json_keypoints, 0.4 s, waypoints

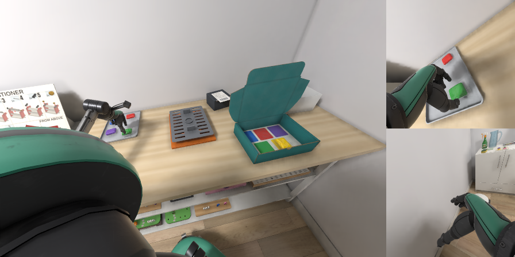R 354 -407 100, 65 -40 -64, -53 -85 -1, 96, tips 15 -12 123, 21 106 124, 4 106 125, -13 107 122, -28 104 102. L 294 693 40, -2 0 -100, -57 -82 1, 34, tips 14 -13 124, 15 -81 126, 7 -44 75, -10 -40 66, -22 -39 59. Base. Head 38 36. Camera 128 54 472, 55 49 -67, 61 -79 -8
{"right": {"points": [275.2, -359.0, 177.1, 384.1, -357.5, 100.3, 323.2, -456.2, 99.6], "thumb": [14.9, -12.0, 123.1], "index": [21.1, 105.6, 124.2], "middle": [3.9, 106.3, 125.3], "ring": [-12.6, 106.7, 121.6], "little": [-28.1, 104.4, 102.2]}, "left": {"points": [296.1, 693.4, 159.7, 278.6, 670.9, 40.0, 309.6, 715.3, 39.4], "thumb": [14.5, -13.1, 124.0], "index": [14.8, -80.6, 125.7], "middle": [6.6, -44.0, 74.5], "ring": [-10.4, -40.5, 66.0], "little": [-21.6, -39.2, 59.5]}, "base": [0.0, 0.0, 0.000], "head": [0.657, 0.628]}

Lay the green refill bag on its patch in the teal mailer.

{"left": {"points": [295.2, 694.5, 140.0, 277.9, 672.2, 20.2, 309.0, 716.6, 19.7], "thumb": [14.5, -12.9, 124.0], "middle": [6.6, -44.0, 74.6], "ring": [-10.5, -40.5, 66.1], "little": [-21.3, -39.2, 59.5]}, "base": [0.1, 0.1, -0.001], "head": [0.655, 0.629]}
